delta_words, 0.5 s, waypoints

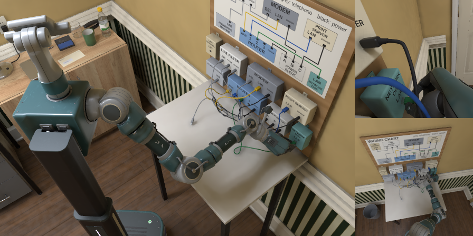R 394 1132 788, 69 64 33, 47 -6 -88, 2, tips 16 34 124, 16 58 126, 7 45 63, -10 43 56, -22 42 51. Base. Camera 1248, -6 76 65, 100 8 0

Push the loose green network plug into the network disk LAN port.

R right 4 up 2 away 5 tipaway 0 close 2t506532485i508465481m500500500r499500500l500500500 B500500500
